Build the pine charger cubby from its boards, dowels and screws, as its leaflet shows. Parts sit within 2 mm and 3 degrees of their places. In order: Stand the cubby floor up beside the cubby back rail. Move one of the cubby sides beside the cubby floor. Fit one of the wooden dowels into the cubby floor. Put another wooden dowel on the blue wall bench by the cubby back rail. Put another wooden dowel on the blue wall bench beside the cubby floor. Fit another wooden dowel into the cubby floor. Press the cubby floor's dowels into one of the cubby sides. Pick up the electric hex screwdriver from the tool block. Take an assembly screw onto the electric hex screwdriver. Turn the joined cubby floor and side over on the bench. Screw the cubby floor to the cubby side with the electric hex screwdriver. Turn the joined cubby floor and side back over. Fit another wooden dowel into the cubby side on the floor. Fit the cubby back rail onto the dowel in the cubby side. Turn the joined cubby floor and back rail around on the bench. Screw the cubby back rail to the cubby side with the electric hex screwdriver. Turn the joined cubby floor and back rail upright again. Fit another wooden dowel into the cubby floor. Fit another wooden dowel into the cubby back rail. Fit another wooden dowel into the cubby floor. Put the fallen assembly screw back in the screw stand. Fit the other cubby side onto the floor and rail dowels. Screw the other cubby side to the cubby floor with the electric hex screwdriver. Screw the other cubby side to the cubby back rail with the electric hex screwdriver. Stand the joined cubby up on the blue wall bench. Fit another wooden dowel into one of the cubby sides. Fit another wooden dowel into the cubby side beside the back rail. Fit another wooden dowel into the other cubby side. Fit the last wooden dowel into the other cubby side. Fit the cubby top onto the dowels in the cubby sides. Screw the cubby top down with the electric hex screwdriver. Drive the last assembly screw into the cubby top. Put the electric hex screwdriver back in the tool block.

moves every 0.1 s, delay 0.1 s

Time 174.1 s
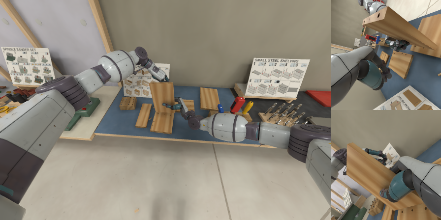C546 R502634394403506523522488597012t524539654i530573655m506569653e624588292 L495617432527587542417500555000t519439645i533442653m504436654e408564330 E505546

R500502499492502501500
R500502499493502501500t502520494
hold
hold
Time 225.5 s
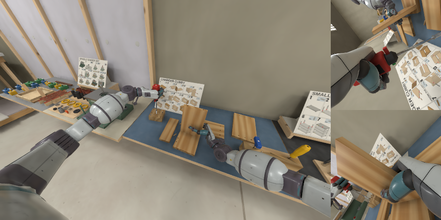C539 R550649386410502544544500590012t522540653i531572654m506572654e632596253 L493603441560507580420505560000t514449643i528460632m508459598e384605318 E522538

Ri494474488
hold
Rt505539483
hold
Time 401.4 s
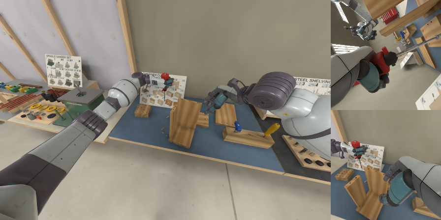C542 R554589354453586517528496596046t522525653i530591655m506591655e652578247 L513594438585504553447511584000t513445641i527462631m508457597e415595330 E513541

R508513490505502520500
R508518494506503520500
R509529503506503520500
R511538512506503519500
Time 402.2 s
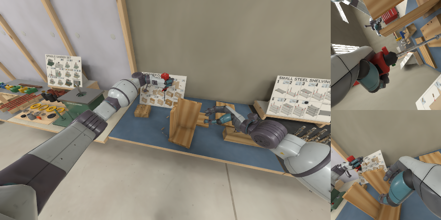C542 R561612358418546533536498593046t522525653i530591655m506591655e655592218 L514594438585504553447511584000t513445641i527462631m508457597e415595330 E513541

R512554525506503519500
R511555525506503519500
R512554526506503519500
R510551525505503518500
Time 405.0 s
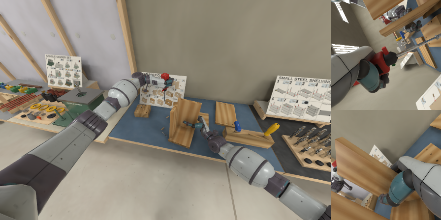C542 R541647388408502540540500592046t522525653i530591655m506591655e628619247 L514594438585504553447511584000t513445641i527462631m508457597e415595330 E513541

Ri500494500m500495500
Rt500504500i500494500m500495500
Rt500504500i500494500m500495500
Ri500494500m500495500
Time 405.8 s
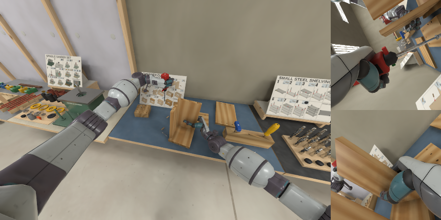C542 R541647388408502540540500592022t521535653i530577655m506578655e628619246 L514594438585504553447511584000t513445641i527462631m508457597e415595330 E513541

Rt500504500i500494500m500494500
Rt500505500i500494500m500494500
Rt500499500i500499500m500494500
Rt501508498i500493498m500497499
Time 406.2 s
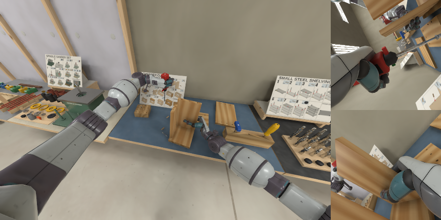C542 R541647388408502540540500592015t521537654i530572656m506572655e628619246 L514594438585504553447511584000t513445641i527462631m508457597e415595330 E513541

Rt502524492i499484493m500493496
Rt504538485i499475489m501489493
Rt505541482i499473487m501487493
hold
Rt504540483
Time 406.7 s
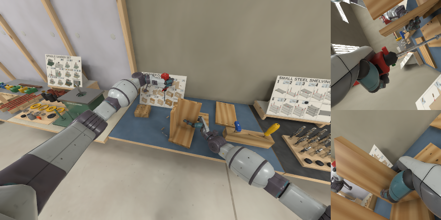C542 R541648388408502540540500592012t522539653i534570655m506571654e628619246 L514594438585504553447511584000t513445641i527462631m508457597e415595330 E513541

hold
hold
hold
hold
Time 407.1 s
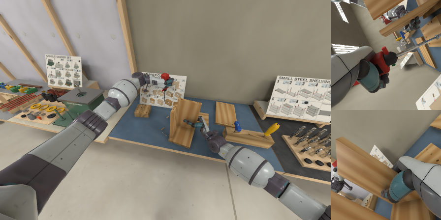C542 R541647388408502540540500592011t520539653i527571655m506571654e628619246 L514594438585504553447511584000t513445641i527462631m508457597e415595330 E513541

hold
hold
hold
R503500506493500502500
R505499512486500505500
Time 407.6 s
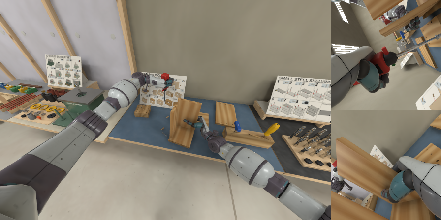C542 R541647388408502540540500592011t520539653i527570655m506571654e628619246 L514594438585504553447511584000t513445641i527462631m508457597e415595330 E513541

R507498516482500507500
R507498517481500507500
R507499517481500507500
R506500516482500507500t510540483m501484492
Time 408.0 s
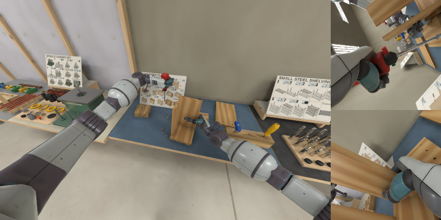C542 R543647395408502539539526588012t516539652i527569654m506574655e630614251 L514594438585504553447511584000t513445641i527462631m508457597e415595330 E513541

R505501515483500506500
R504503514484500505500
R503505512485500505500t513540483i501476489m500483492
R504504511486500505500
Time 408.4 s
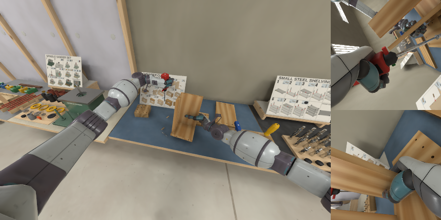C542 R545647400408502539535549580012t515539653i527568654m507574655e634600261 L514594438585504553447511584000t513445641i527462631m508457597e415595330 E513541

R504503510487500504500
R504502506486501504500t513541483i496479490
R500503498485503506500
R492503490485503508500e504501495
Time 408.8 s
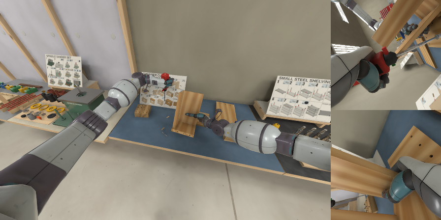C542 R547648404409502541532564569012t516538653i528568654m506574655e635578276 L514594438585503553447511584000t513445641i527462631m508457597e415595330 E513541

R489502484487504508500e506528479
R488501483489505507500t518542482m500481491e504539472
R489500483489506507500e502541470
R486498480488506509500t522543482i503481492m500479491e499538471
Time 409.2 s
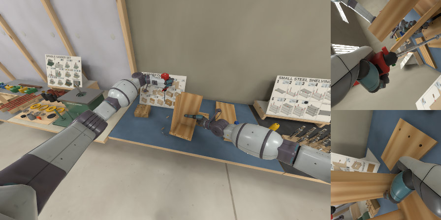C542 R544648399412500548530577556013t511538652i526566653m506576655e636587269 L514594438585504553447511584000t513445641i527462631m508457597e415595330 E513541

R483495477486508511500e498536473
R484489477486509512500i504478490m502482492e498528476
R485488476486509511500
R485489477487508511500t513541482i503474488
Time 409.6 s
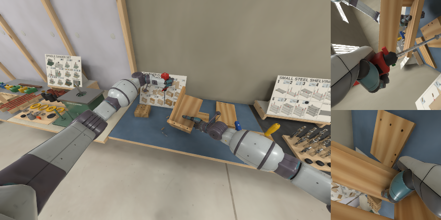C542 R538647390418498558524590537012t521540653i528571655m506573655e636601257 L514594438585504553447511584000t513445641i527462631m508457597e415595329 E513541

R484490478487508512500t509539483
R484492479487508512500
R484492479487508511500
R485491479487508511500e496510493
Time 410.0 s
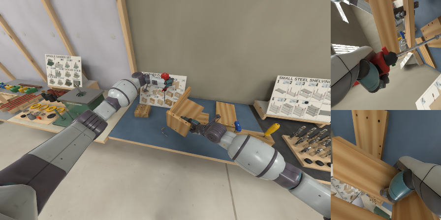C542 R532644382427498568513598517011t525540653i531572655m506573655e634609251 L514594438585504553447511584000t513445641i527462631m508457597e415595329 E513541

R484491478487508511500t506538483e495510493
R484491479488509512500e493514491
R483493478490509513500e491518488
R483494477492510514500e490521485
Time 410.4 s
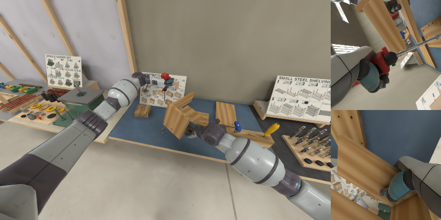C542 R527642374437500578498600498011t527541653i531573656m506571655e632614247 L514594438585504553447511584000t513445641i527462631m508457597e415595330 E513541

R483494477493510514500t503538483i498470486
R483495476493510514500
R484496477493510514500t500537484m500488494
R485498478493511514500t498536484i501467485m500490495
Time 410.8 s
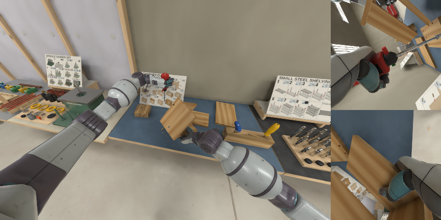C542 R520640365450498586478597489009t530542653i527574656m506567653e627623240 L514594438585504553447511584000t513445641i527462631m508457597e415595330 E513541

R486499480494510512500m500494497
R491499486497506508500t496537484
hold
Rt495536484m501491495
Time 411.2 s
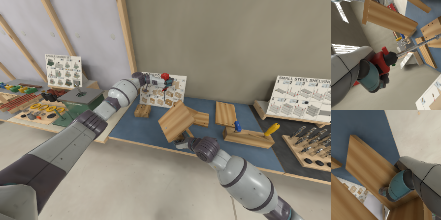C542 R516640359460498592463592486009t530541653i529574656m505568653e619633233 L514594438585504553447511584000t513445641i527462631m508457597e415595330 E513541

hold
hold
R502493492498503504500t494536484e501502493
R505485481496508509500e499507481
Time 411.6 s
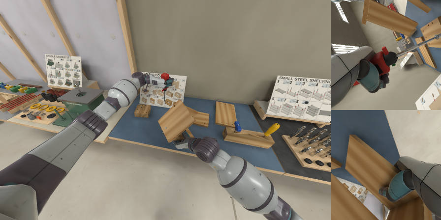C542 R516640359460498592462591486009t529541653i529574656m505568653e619633232 L514594438585504553447511584000t513445641i527462631m508457597e415595329 E513541

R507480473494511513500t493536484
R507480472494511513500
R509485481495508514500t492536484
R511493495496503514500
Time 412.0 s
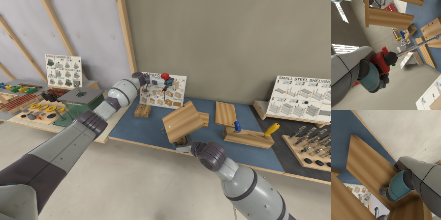C542 R519633349474500597444582485009t529542653i529574656m505568653e618637223 L514594438585504553447511584000t513445641i527462631m508457597e415595330 E513541

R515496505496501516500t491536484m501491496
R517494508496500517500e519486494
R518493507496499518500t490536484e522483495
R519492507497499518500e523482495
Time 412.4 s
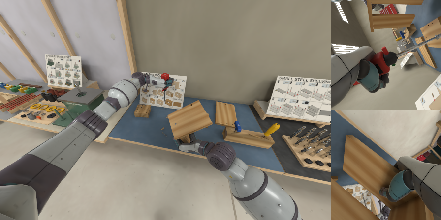C542 R525631350476501597426565481010t527541653i529573656m505569654e621635218 L514594438585504553447511584000t513445641i527462631m508457597e415595329 E513541

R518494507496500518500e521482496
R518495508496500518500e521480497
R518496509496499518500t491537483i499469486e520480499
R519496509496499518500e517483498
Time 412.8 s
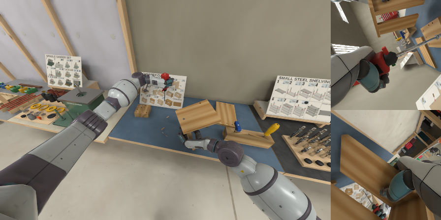C542 R532629354476501597412542478010t525540653i529572655m505570654e630628217 L514594438585504553447511584000t513445641i527462631m508457597e415595330 E513541

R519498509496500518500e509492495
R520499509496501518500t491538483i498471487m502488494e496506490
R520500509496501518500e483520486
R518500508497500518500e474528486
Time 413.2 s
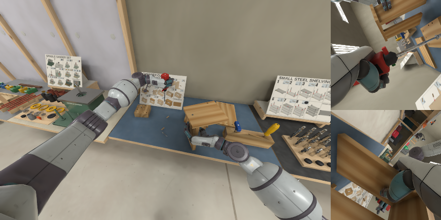C542 R540629357476502597404515476011t523540653i530571655m506571655e633625215 L514594438585504553447511584000t513445641i527462631m508457597e415595330 E513541

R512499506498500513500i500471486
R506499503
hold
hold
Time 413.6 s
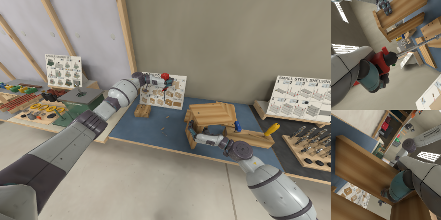C542 R544628359475501597403499475011t521540653i529571655m507571655e626632211 L513594438585504553447511584000t513445641i527462631m508457597e415595330 E513541

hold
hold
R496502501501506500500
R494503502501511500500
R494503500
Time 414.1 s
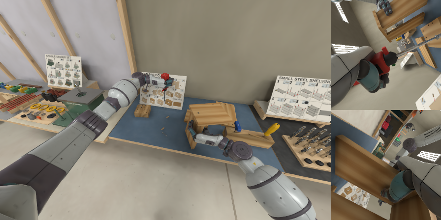C542 R544629360478500598402499478011t521540653i529571655m507571655e626632211 L514594438585504553447511584000t513445641i527462631m508457597e415595330 E513541

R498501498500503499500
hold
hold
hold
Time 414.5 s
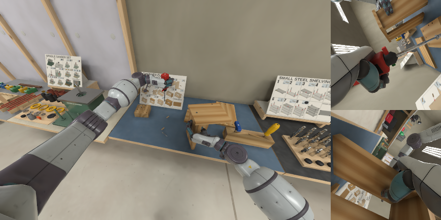C542 R543629360486500599401499486011t520539653i529570655m507571655e627631211 L514594438585504553447511584000t513445641i527462631m508457597e415595330 E513541

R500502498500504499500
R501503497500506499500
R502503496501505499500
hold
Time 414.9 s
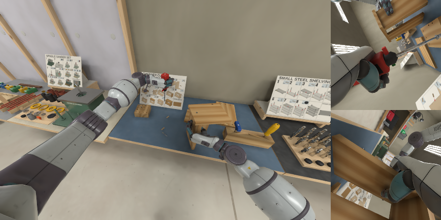C542 R544630360490501600400500490011t520539653i529570655m507571655e630629212 L514594438585503553447511584000t513445641i527462631m508457597e415595330 E513541

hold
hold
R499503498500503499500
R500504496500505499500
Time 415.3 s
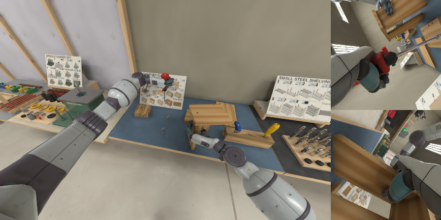C542 R544630360492500600400500492011t519539653i529570655m507571655e630629211 L514594438585504553447511584000t513445641i527462631m508457597e415595330 E513541

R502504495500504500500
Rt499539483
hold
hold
